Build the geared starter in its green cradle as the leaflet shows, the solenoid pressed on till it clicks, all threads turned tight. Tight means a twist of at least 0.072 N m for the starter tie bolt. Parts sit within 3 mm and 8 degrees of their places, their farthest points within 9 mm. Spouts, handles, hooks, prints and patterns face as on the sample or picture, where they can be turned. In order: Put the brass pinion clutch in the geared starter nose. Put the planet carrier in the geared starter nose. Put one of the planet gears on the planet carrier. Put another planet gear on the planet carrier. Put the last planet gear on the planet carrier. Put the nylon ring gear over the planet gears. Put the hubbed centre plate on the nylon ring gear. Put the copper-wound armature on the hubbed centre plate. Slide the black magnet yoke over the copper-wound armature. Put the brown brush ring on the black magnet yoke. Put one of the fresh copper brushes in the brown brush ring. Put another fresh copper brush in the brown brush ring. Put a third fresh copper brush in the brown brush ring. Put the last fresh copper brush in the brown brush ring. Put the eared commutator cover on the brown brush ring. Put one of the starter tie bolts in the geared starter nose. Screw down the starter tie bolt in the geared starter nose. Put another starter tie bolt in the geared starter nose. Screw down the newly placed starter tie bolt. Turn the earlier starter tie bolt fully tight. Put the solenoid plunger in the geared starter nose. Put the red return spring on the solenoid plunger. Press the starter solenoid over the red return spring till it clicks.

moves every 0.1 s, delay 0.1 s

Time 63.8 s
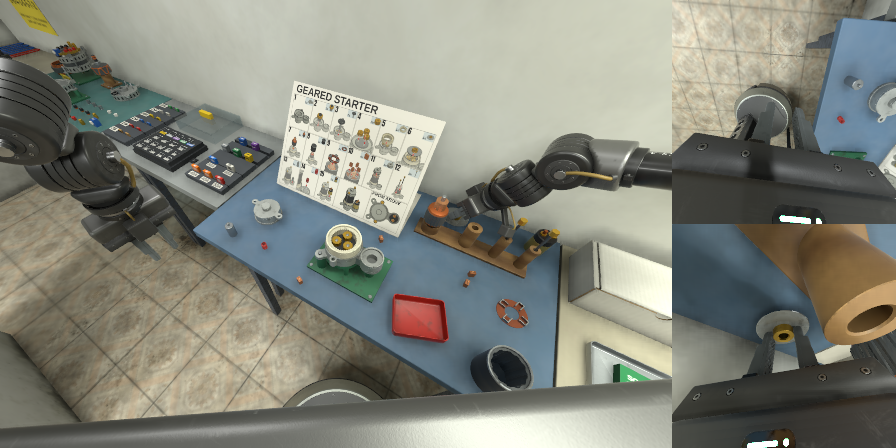C550 R586635372481590540410500456027e638546303 L415607321500600500565500576026e375502288

R495450497
R491443496e499469496
R485443493
R478445490
R469452486
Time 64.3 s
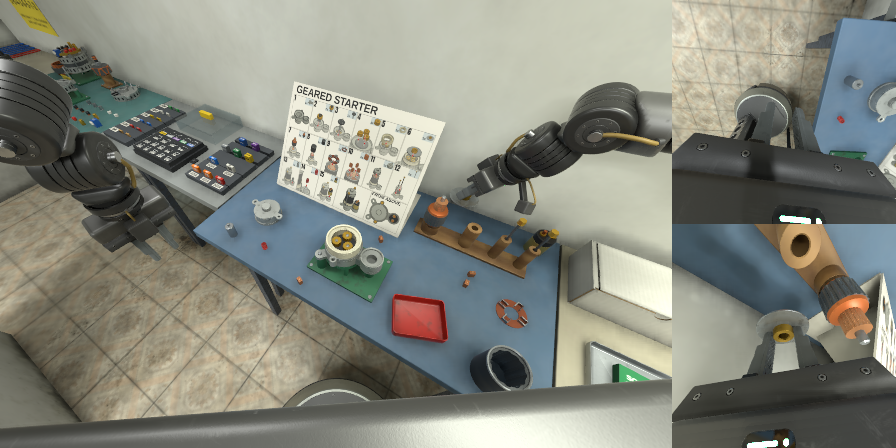C550 R582610370481590540410501456027e638533301 L415607321500600500565500576026e375502289

R460461483
R452473479
R447486477e469477523
R445498476e465480526
R444503476
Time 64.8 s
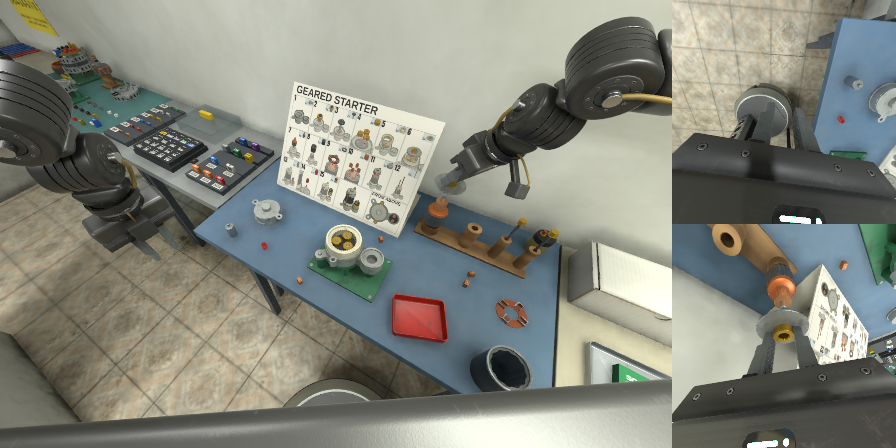C550 R560596360481590540410501456027e626521310 L415607321500600500565500576026e375502289

R445506475
R445505475
R445506475
R445506476e437486524
R445508476e433488521
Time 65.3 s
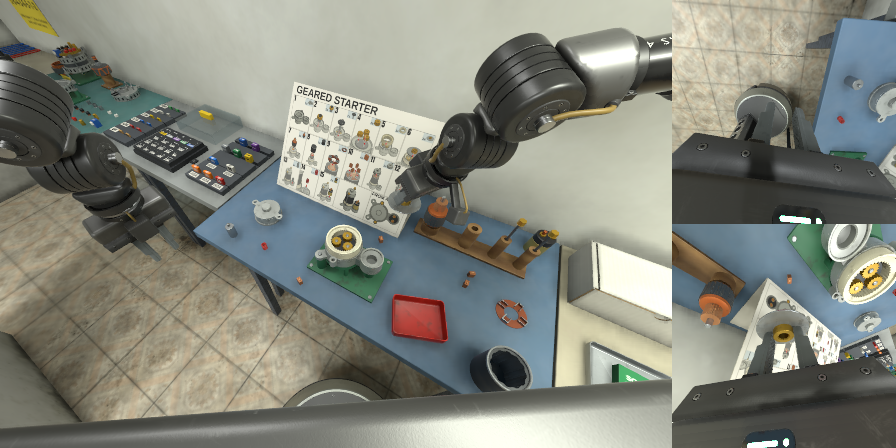C550 R532598348481590540410501456027e598515324 L415607321500600500565500576026e375502289

R446510476e430492517
R449515477e432500514
R456521480e440508512
R468523485e453514509
R483521492e473515507
